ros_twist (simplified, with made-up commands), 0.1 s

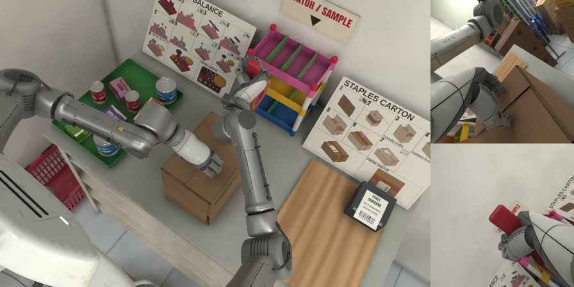R 808 38 1225, 69 72 8, 71 -70 12, 0, tips 23 62 111, 21 40 76, 6 37 75, -10 33 72. L 528 4 1032, 31 -11 -95, 8 99 -9, 50, tips 13 -17 134, 25 -84 136, 7 -84 135, -11 -84 131. Base. Camera 79 -226 2024, 46 21 -86, 50 -86 6

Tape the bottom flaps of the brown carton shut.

right_twist: {linear: {x: -0.029, y: 0.002, z: -0.061}, angular: {x: -0.01, y: 0.20, z: 0.00}}
right_gripper: {position: 0.000}
right_thumb: {thumb_x: 0.000, thumb_y: 0.000, thumb_z: 0.000}
right_index: {index_x: 0.000, index_y: 0.000, index_z: 0.000}
right_middle: {middle_x: 0.000, middle_y: 0.000, middle_z: 0.000}
right_ring: {ring_x: 0.000, ring_y: 0.000, ring_z: 0.000}
left_twist: {linear: {x: 0.000, y: 0.000, z: 0.000}, angular: {x: 0.00, y: 0.00, z: 0.00}}
left_gripper: {position: 0.052}
left_thumb: {thumb_x: 0.000, thumb_y: 0.000, thumb_z: 0.000}
left_index: {index_x: 0.000, index_y: 0.000, index_z: 0.000}
left_middle: {middle_x: 0.000, middle_y: 0.000, middle_z: 0.000}
left_ring: {ring_x: 0.000, ring_y: 0.000, ring_z: 0.000}
cmd_vel: {linear: {x: 0.000, y: 0.000}, angular: {z: 0.00}}
